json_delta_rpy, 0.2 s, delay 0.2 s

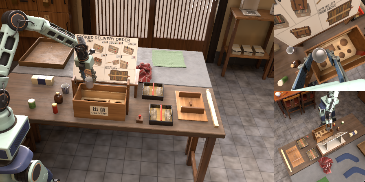R 512 -318 1012, 30 -6 -95, -20 -98 0, 56. Base. Camera -884 -679 1931, 82 4 -58, 8 -100 5

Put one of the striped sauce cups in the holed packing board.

{"arm": {"position": {"x": -25.9, "y": -14.0, "z": -26.5}, "rotation": {"roll": 0.3, "pitch": 0.0, "yaw": 3.8}, "grip": 0.33}}
